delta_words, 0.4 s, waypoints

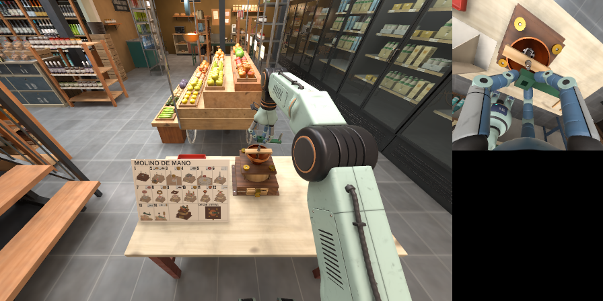R 162 411 552, -1 100 0, 100 1 1, 27, tips 0 -25 146, 16 11 146, -17 11 147. Base. Head 0 41. Camera 717, 0 66 75, 100 0 0

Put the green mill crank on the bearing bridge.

R right 8 away 4 tipaway 0 close 15t500508497i489491495m512492494 B501500500 E498501
